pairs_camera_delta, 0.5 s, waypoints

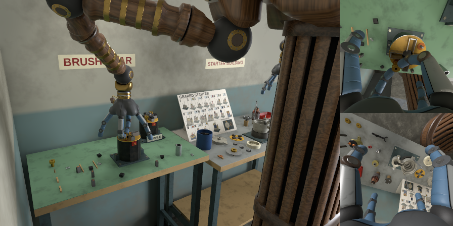R 692 -135 1500, -3 95 31, -99 2 -16, 195, tips 0 -110 179, 109 0 179, 0 109 179, -109 0 179. L -204 104 1083, -3 95 30, 8 -30 95, 19, tips 0 18 163, 116 0 177, 1 -20 163, -116 0 177. Base. Camera 1373, 3 -95 -31

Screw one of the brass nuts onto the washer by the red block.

R: position x=+0 y=+0 z=+0 rotation rx=+0.0 ry=+0.0 rz=+0.1 thumb thumb_x=+0 thumb_y=+0 thumb_z=+0 index index_x=+0 index_y=+0 index_z=+0 middle middle_x=+0 middle_y=+0 middle_z=+0 ring ring_x=+0 ring_y=+0 ring_z=+0 | L: position x=+0 y=+0 z=+0 rotation rx=+1.8 ry=-47.2 rz=-15.1 grip=+8 thumb thumb_x=+0 thumb_y=+5 thumb_z=+0 index index_x=+0 index_y=+0 index_z=+0 middle middle_x=-1 middle_y=-4 middle_z=+0 ring ring_x=-1 ring_y=+0 ring_z=+0 | base forward=+0 left=+0 turn_left=+0.0
